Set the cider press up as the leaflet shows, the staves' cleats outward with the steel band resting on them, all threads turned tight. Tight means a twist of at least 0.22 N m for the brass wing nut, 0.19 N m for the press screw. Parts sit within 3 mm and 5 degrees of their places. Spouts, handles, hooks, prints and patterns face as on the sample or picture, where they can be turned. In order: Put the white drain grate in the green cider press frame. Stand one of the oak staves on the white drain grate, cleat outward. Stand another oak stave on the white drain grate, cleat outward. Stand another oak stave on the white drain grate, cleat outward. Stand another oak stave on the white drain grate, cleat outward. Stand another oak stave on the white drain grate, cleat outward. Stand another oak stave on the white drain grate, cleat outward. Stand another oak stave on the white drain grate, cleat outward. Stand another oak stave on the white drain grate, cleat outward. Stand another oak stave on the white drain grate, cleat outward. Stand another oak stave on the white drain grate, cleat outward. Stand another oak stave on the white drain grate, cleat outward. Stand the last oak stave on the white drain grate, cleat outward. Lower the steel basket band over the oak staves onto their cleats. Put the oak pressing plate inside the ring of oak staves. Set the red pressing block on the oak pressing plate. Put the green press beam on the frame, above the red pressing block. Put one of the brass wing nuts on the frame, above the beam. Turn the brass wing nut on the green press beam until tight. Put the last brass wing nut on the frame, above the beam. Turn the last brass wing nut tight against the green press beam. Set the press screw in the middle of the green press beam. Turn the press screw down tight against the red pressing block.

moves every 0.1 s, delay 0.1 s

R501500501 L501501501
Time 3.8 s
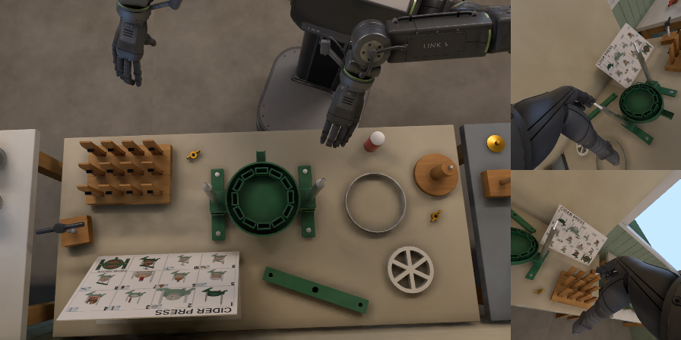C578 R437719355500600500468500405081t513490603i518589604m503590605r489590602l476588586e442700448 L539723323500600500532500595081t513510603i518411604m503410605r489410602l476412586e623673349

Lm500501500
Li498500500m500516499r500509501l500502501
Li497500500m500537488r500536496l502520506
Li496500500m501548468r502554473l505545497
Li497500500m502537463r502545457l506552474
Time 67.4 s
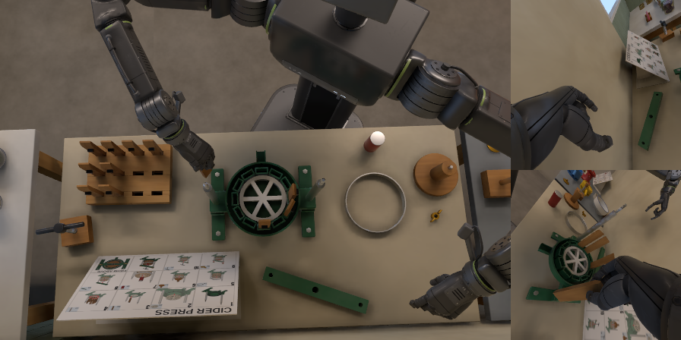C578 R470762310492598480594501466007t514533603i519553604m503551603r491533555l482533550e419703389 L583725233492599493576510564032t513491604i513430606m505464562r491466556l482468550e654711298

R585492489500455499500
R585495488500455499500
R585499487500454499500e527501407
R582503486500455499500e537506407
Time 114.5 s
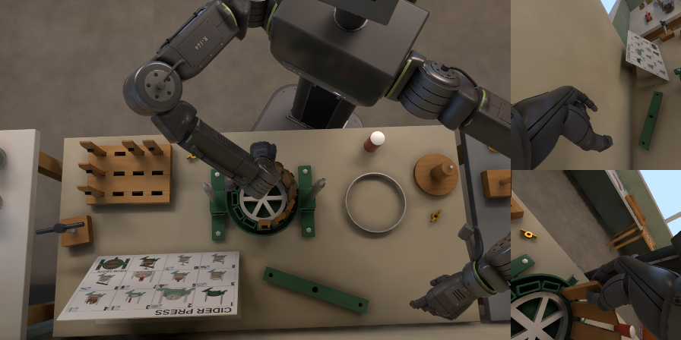C578 R502774312517598491491511599010t514531603i519555604m503553603r492533556l482533550e449691329 L583725232492599494576510564032t513491604i513430606m505464562r491466556l482468550e654711297

R493461501500512500500t500498500i500503500m500503500
R478462500501524500500t499494501i500503501m500503501e476478532
R461465500501535499500t499491501m501503501e466482546
R444470499501545498500t499491501i501501501m501502502e458487560
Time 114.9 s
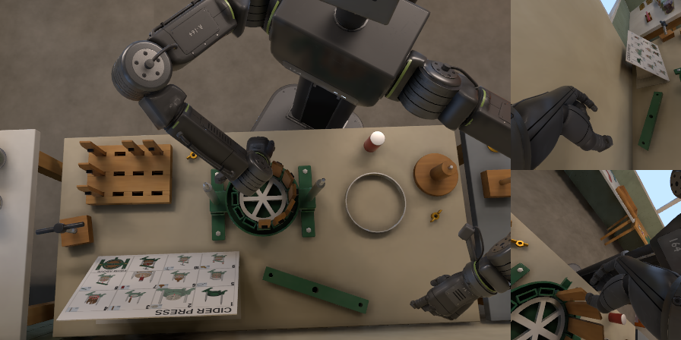C578 R497762311515598488513510599019t513526603i519558605m503557603r492533556l482533550e442683338 L583725232492599494576511564032t513491604i513430606m505464562r491466556l482468550e654711297

R432475498501550498500i501501501m502502502e458494567
R425480497501553498500t500496500i501501500e462499569
R421485497501553498500t500498501e468504568
R420489496501554498500m500501500e473512564
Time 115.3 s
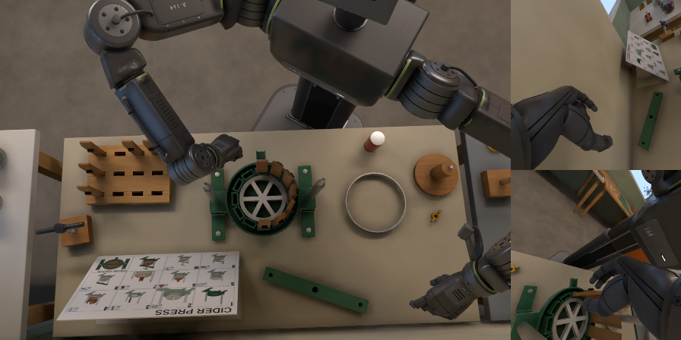C578 R473754309508598482565509576027t513520604i520559605m505559605r492533556l482533550e429682359 L583724233492599494576511564032t513491604i513430606m505464562r491466556l482468550e654711297

R419494496501554498500e478518559
R418498495501554499500e482524552
R417502495500554499500e486526545
R417506494500554499500e490526539
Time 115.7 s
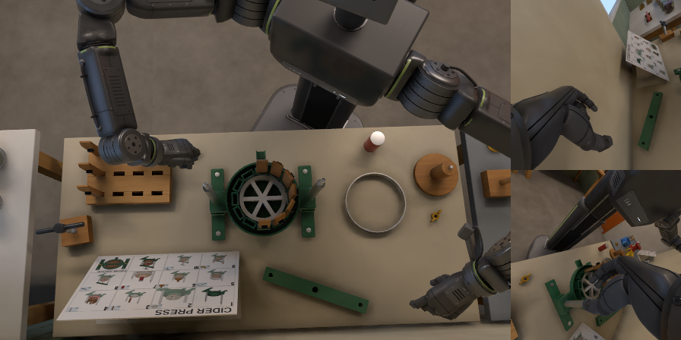C578 R447752306499598480597506525028t513519605i520559605m505560605r492533556l482533550e422689377 L583724233492599494576511564032t513491604i513430606m505464562r491466556l482468550e654711297

R417509492499554499500e493524531
R417512492499554499500e495524524
R417515491499554499500
R418519491498554500500
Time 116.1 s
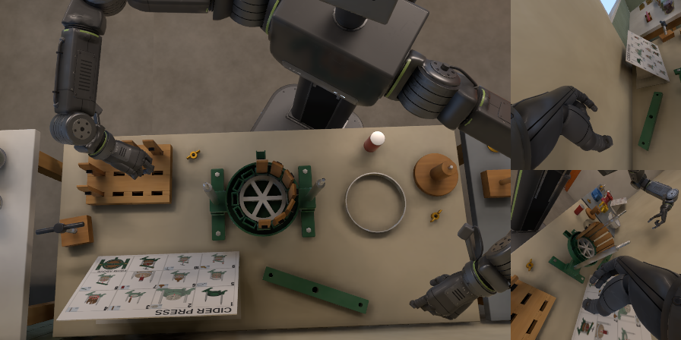C578 R420755303491598483594503466028t513519605i520559605m505560605r492533556l482533550e420697385 L583724233492599494576511564032t513491604i513430606m505464562r491466556l482468550e654711297

R419522490498554500500
R423527490498554501500
R427533490498554501500
R438542491498552502500
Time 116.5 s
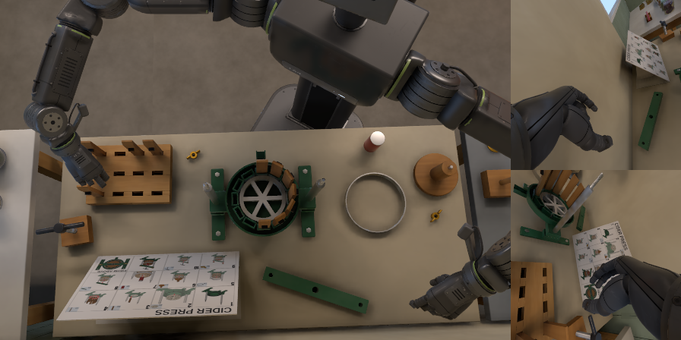C578 R394763300483598490557502418028t513519605i520559605m505560605r492533556l482533550e419702385 L583724233492599493576511564032t513491604i513430606m505464562r491466556l482468550e654711297

R451549493498549502500e499518487
R469549495498537503500
R484543497498525502500
R495529497
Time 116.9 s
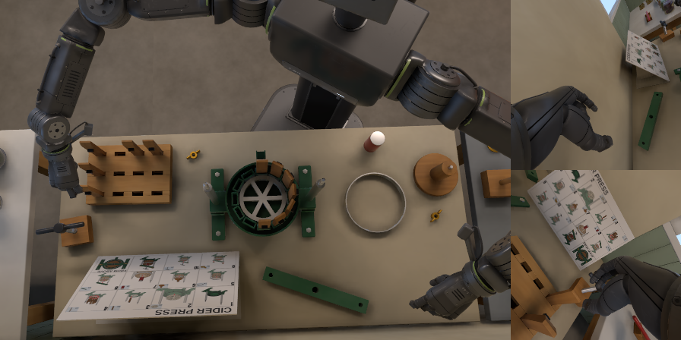C578 R381778298480598498515501401028t513519605i520559605m505560605r492533556l482533550e419707381 L583724233492599493576511564032t513491604i513430606m505464562r491466556l482468550e654711297

R499516498
R501507499
hold
R501501500500500501500
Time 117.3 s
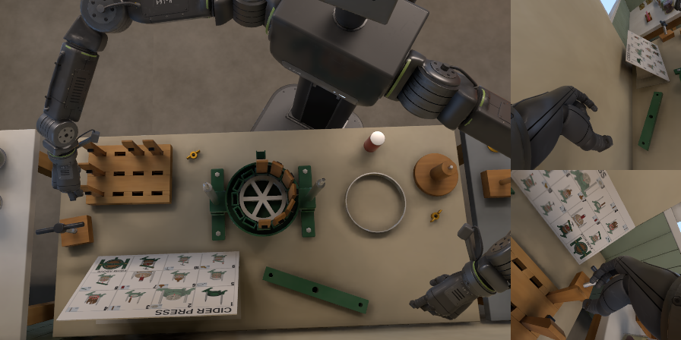C578 R380782298479598498510500401028t513519605i520559605m505560605r492533556l482533550e419709380 L583724233492599494576510564032t513491604i513430606m505464562r491466556l482468550e654711297

hold
hold
hold
R501509501
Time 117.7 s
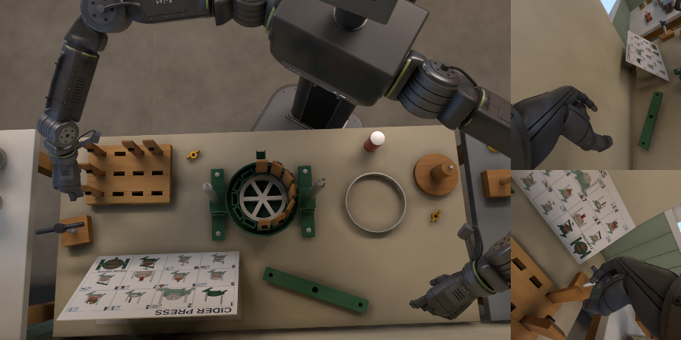C578 R381782298478598498510500400028t513519605i520559605m505560605r492533556l482533550e419708380 L583724233492599494576510564032t513491604i513430606m505464562r491466556l482468550e654711297

R501517501
R501525501
R501528501
R501527501
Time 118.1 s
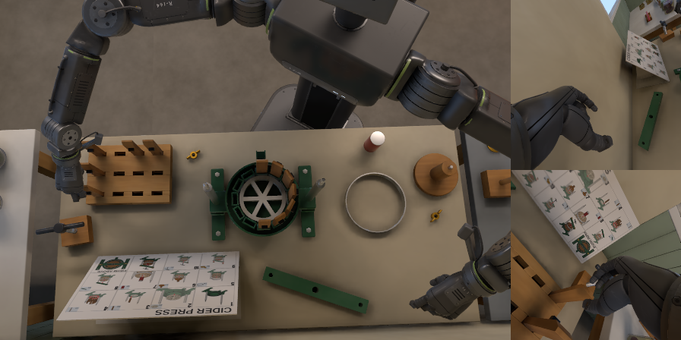C578 R381788298478598498510500401028t513519605i520559605m505560605r492533556l482533550e420712378 L583724233492599494576510564032t513491604i513430606m505464562r491466556l482468550e654711297

R501524501
R501517501
hold
hold
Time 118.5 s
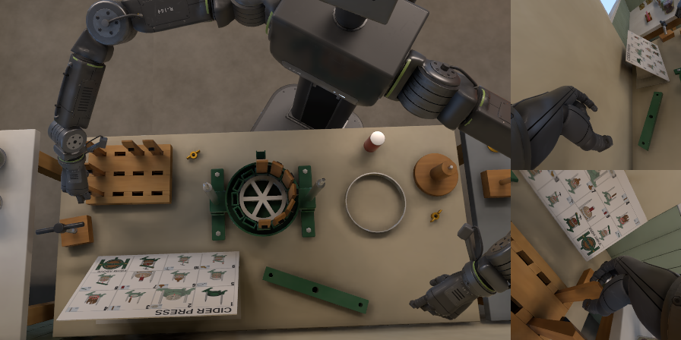C578 R381794298478598498510500401028t513519605i520559605m505560605r492533556l482533550e420716377 L583724233492599494576510564032t513491604i513430606m505464562r491466556l482468550e654711297

hold
hold
Rt501506500i498498501m499498501
Rt500509499i499496499m499495498
Rt501510498i499495499m499495498
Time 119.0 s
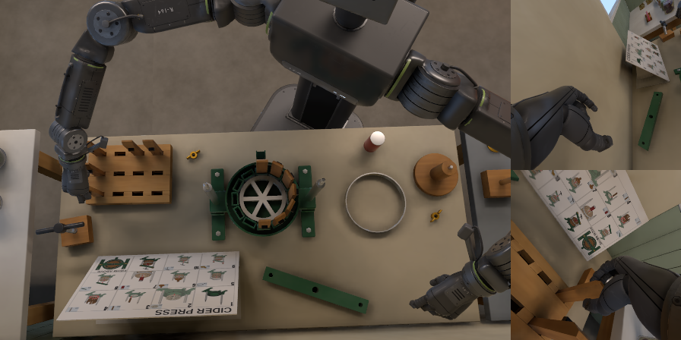C578 R381795298478598498510500401022t513524605i519558606m504558605r492533556l482533550e420716377 L583724233492599494576510564032t513491604i513430606m505464562r491466556l482468550e654711297

Rt501510498i500495499m499495499
Rt502510497i500495498m499495498
Rt501509498i500495499
Rt501509497i499495499m500495498
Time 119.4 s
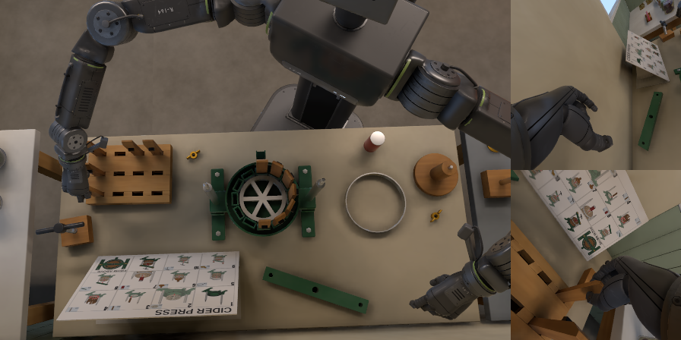C578 R381795298478598498510500401008t514532603i519553604m503552603r492533556l482533550e420716377 L583724233492599494576510564032t513491604i513430606m505464562r491466556l482468550e654711297

Rt500510497i499495499m500496498
Rt500510496
hold
hold
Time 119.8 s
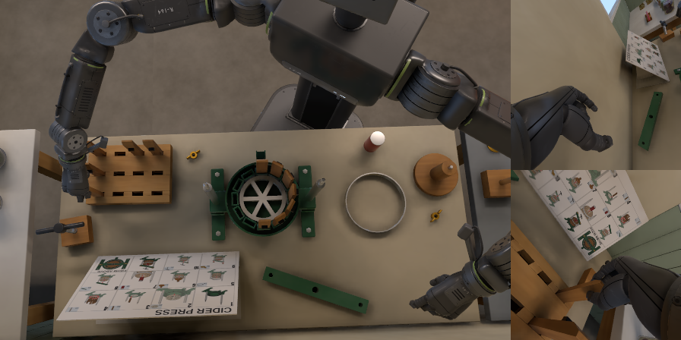C578 R381795298478598498510500401007t514534603i519553604m503552603r492533556l482533550e420716377 L583724233492599494576510564032t513491604i513430606m505464562r491466556l482468550e654711297

hold
hold
R501500500
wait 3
R500487500
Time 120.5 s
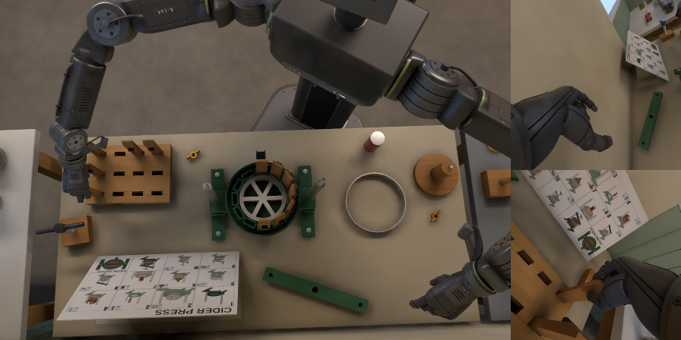C578 R381794298478598498510500401007t514534603i519553604m503552603r492533556l482533550e420716377 L583724233492599494576510564032t513491604i513430606m505464562r491466556l482468550e654711297

R500475500e498481505
R502464500e497475508
R506459498e498475511
R518455492e499476514
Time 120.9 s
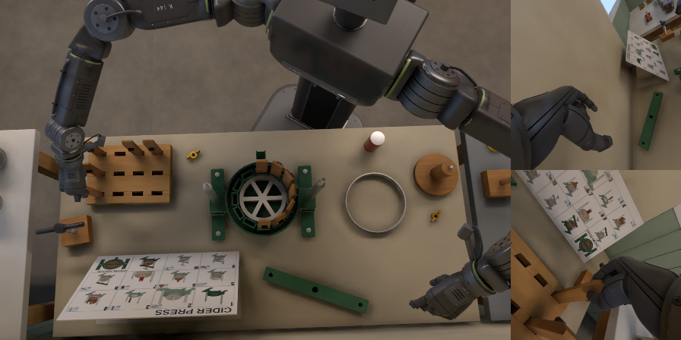C578 R381787297478598498510500401007t514534603i519553604m503552603r492533556l482533550e419710379 L583724233492599494576510564032t513491604i513430606m505464562r491466556l482468550e654711297

R532451485e499476511
R546449477e500477507
R556448471e502474502
R562449468e503473493
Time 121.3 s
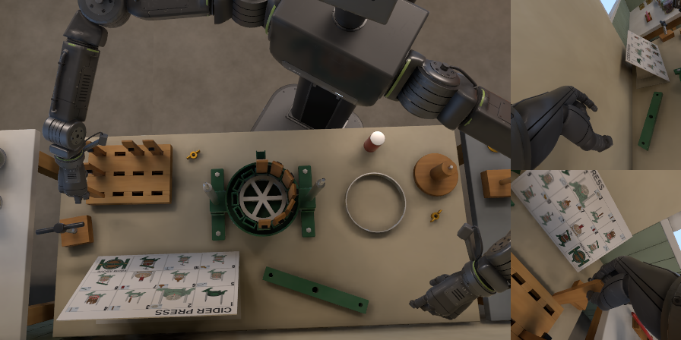C578 R392771292478598498510501401007t514534603i519553604m503552603r492533556l482533550e419702382 L583724233492599494576510564032t513491604i513430606m505464562r491466556l482468550e654711297

R566450467e505470485
R568453467e507469479
R570455468
R573459470
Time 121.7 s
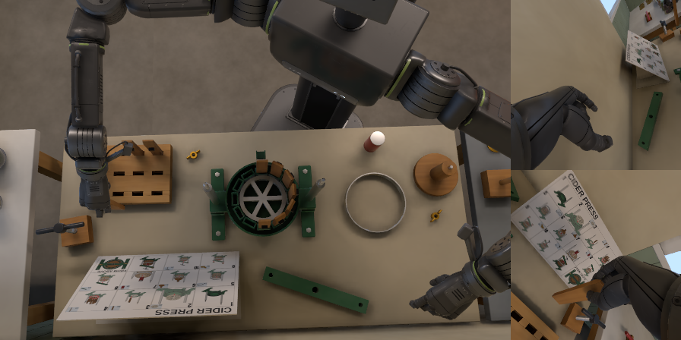C578 R413755281478597498510501401007t514534603i519553604m503552603r492533556l482533550e421692376 L583724233492599494576510564032t513491604i513430606m505464562r491466556l482468550e654711297

R576463472
R580470477e516472467
R583476481500502499500e519471465
R586486488500511499500e524471459
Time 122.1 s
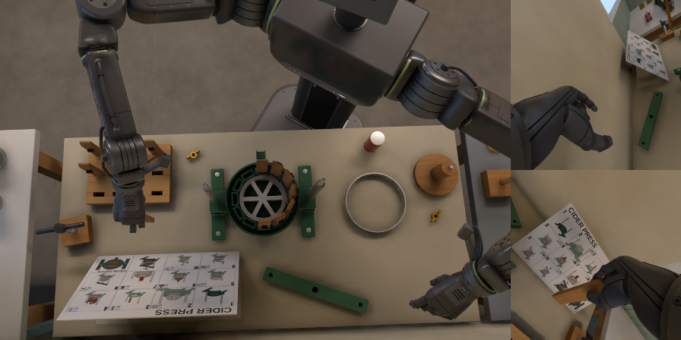C578 R438743273478597498510501400007t514534603i519553604m503552603r492533556l482533550e426683366 L583724233492599494576510564032t513491604i513430606m505464562r491466556l482468550e654711297

R587495494500522500500e531472451
R587506501500530500500e540475443
R586515506499533500500e550476438
R583527509499530500500e558481436
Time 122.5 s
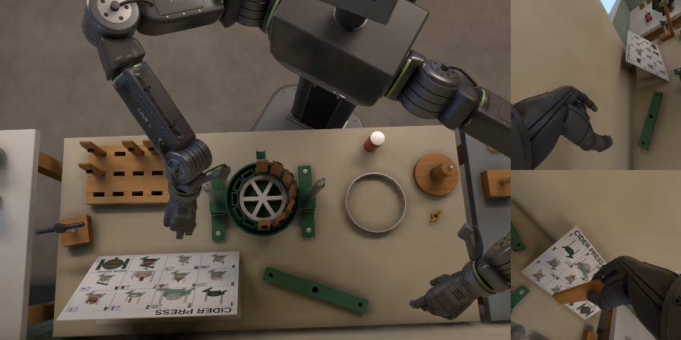C578 R466741271478597504487502401007t514534603i519553604m503552603r492533556l482533550e438675349 L583724233492599494576510564032t513491604i513430606m505464562r491466556l482468550e654711297

R577537511499525500500e564487438
R563548510500517500500e555503446
R546554508e542518455
R527553506e525525468
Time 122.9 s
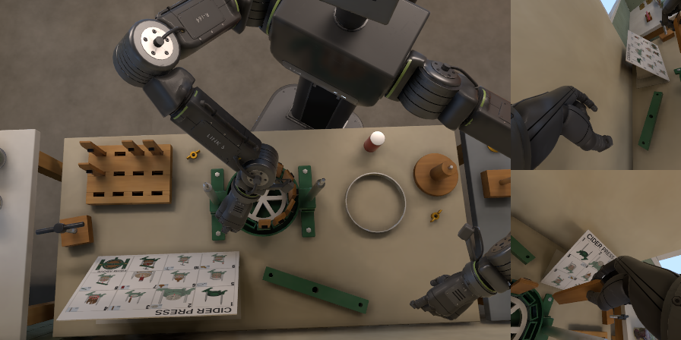C578 R490754274479597510461501408007t514534603i519553604m503552603r492533556l482533550e456674330 L583725232492599494576510564032t513491604i513430606m505464562r491466556l482468550e654711297

R514545504
R505530503
hold
hold
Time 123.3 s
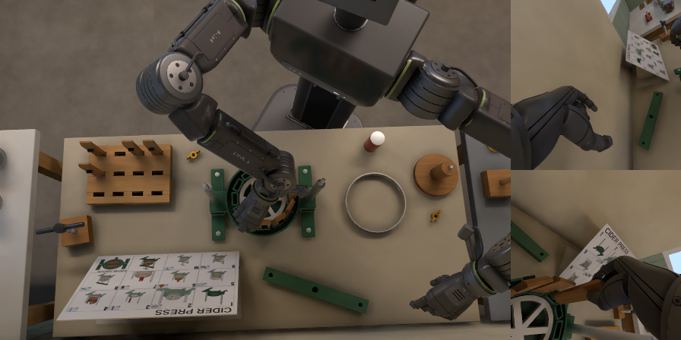C578 R495767275480597510460501409007t514534603i519553604m503552603r492533556l482533550e460681325 L583724232492599494576510564032t513491604i513430606m505464562r491466556l482468550e654711297

hold
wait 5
R499501502
hold
hold
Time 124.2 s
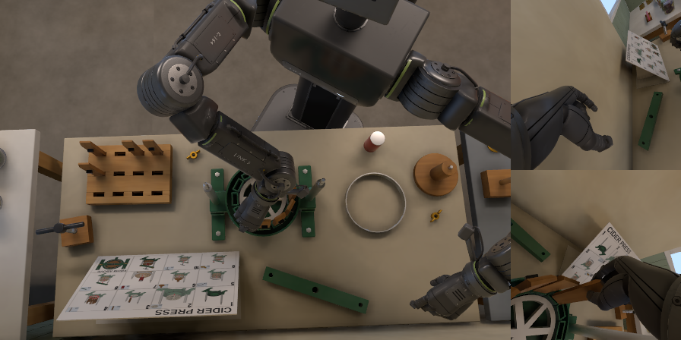C578 R495768275480597510460501408007t514534603i519553604m503552603r492533556l482533550e460681325 L583724232492599494576511564032t513491604i513430606m505464562r491466556l482468550e654711297

hold
R499500501499500500500
R499500502497498499500
R498501503495496497500
R498502503
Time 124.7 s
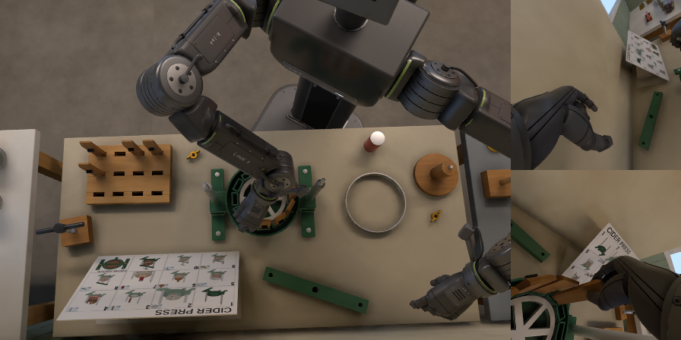C578 R495768275481598508461499408007t514534603i519553604m503552603r492533556l482533550e459681325 L583725232492599494576511564032t513491604i513430606m505464562r491466556l482468550e654711297

R499504503
R500505502
R500507501
R500507501
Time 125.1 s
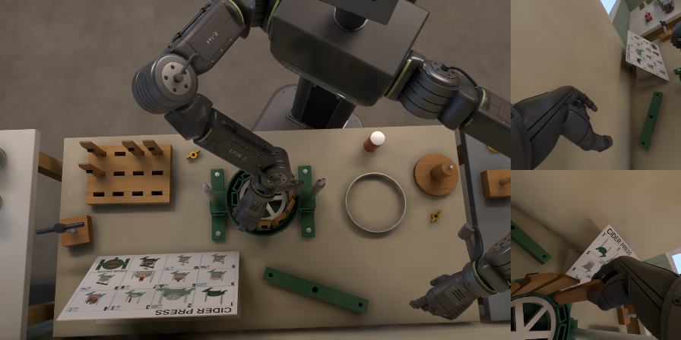C578 R495769276482598505463498407007t514534603i519553604m503552603r492533556l482533550e457682326 L583724232492599494576511564032t513491604i513430606m505464562r491466556l482468550e654711297

R500508501
R500508502
R500508502
R499508501
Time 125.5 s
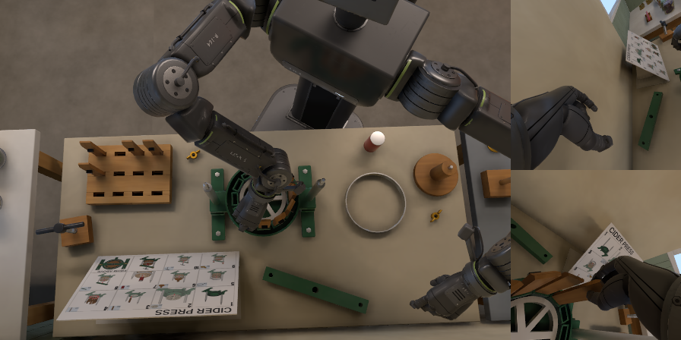C578 R495772276482598505463498407007t514534603i519553604m503552603r492533556l482533550e457684325 L583724232492599494576511564032t513491604i513430606m505464562r491466556l482468550e654711297

R499508501
R499508501
R500508501
R500508502
